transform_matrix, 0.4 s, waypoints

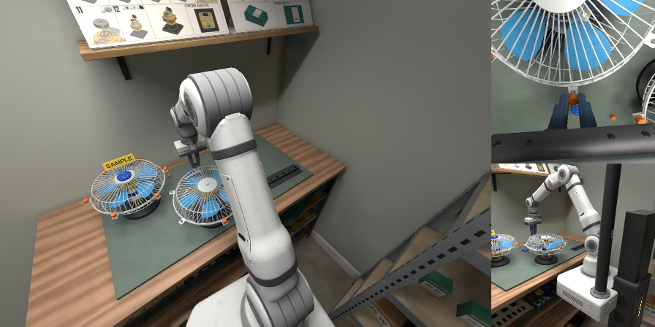R 617 24 176, 1 -1 -100, -2 100 -1, 14. Base. Camera -3 111 707, 66 -35 -67, -47 -88 0
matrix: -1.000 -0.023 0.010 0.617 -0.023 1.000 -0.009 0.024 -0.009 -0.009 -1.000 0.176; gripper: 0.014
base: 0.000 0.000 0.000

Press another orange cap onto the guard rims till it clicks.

matrix: -1.000 -0.023 0.010 0.617 -0.023 1.000 -0.009 0.024 -0.010 -0.009 -1.000 0.153; gripper: 0.000
